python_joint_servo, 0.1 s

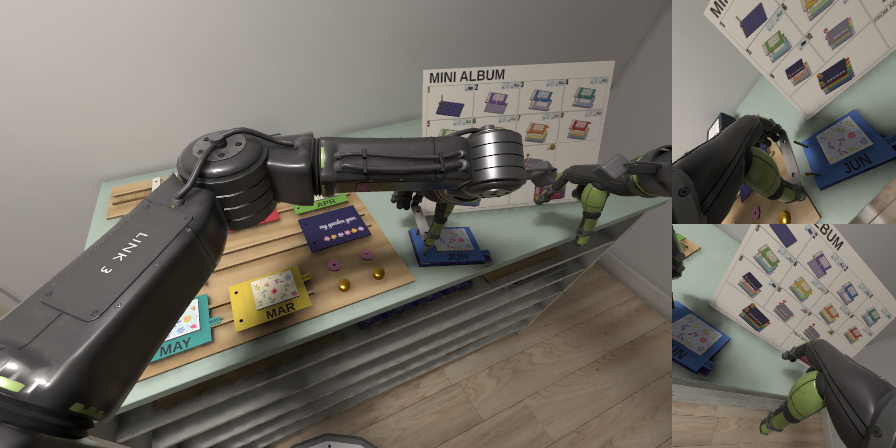R joints 92 72 -86 101 78 -61 23, 521 -363 897, 0 0 -100, 99 16 0, 96, tips 15 -10 124, 23 99 126, 6 104 125, -10 41 66, -22 39 60. L joints 92 -9 -89 75 56 -100 92, 502 -114 880, -3 10 -99, -97 -23 0, 83, tips 15 1 125, 22 -99 125, 4 -96 126, -12 -93 122, -28 -95 107. Torso joints 300. Base. Head 6 46. Camera 103 5 1270, 69 7 -72, 10 -100 0
right.servo_j([1.606, 1.264, -1.498, 1.771, 1.362, -1.070, 0.397])
right.gripper.move(0.096)
right.move_thumb(0.015, -0.010, 0.124)
right.move_index(0.023, 0.099, 0.126)
right.move_middle(0.006, 0.104, 0.125)
right.move_ring(-0.010, 0.041, 0.066)
right.move_little(-0.022, 0.039, 0.060)
left.servo_j([1.614, -0.159, -1.557, 1.307, 0.975, -1.742, 1.600])
left.gripper.move(0.083)
left.move_thumb(0.015, 0.001, 0.125)
left.move_index(0.022, -0.099, 0.125)
left.move_middle(0.004, -0.096, 0.126)
left.move_ring(-0.012, -0.093, 0.122)
left.move_little(-0.028, -0.095, 0.107)
torso.move(0.300)
base.move(0.000, 0.000, 0.000)
head.move(0.100, 0.799)

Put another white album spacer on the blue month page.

right.servo_j([1.605, 1.265, -1.498, 1.772, 1.362, -1.069, 0.397])
right.move_thumb(0.015, -0.010, 0.123)
right.move_index(0.023, 0.103, 0.125)
right.move_middle(0.006, 0.103, 0.125)
right.move_ring(-0.010, 0.041, 0.065)
right.move_little(-0.021, 0.039, 0.059)
left.servo_j([1.610, -0.174, -1.561, 1.294, 0.967, -1.734, 1.597])
left.gripper.move(0.068)
left.move_thumb(0.016, -0.011, 0.126)
left.move_index(0.021, -0.088, 0.127)
